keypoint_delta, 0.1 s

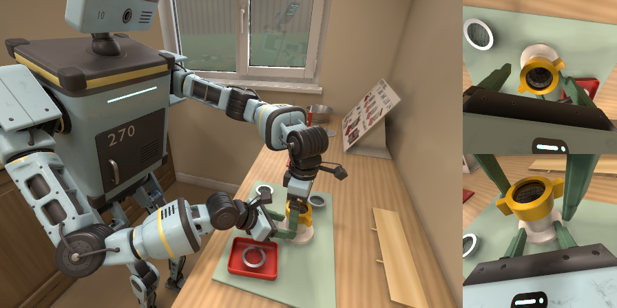R 139 501 462, 83 51 22, 25 0 -97, 57. L 172 449 470, 3 100 0, -45 1 -89, 110. Base. Camera 537, -1 49 87, 100 3 0

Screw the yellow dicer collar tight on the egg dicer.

R502511500497507495494508504 L502501499562500487434502515 B500500500
